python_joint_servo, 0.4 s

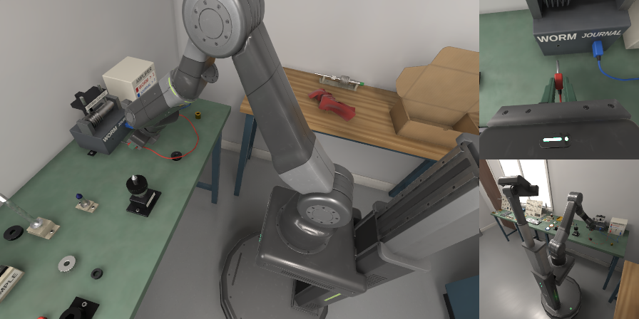R joints 6 48 86 26 11 -32, 678 -103 55, 60 2 -80, 4 -100 0, 15. Torso joints 482. Base. Camera 228 347 662, 10 -64 -76, -96 -27 10
arm.servo_j([0.100, 0.831, 1.500, 0.449, 0.189, -0.551])
arm.gripper.move(0.015)
torso.move(0.482)
base.move(0.000, 0.000, 0.000)

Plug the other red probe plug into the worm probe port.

arm.servo_j([0.101, 0.855, 1.462, 0.418, 0.192, -0.512])
arm.gripper.move(0.000)
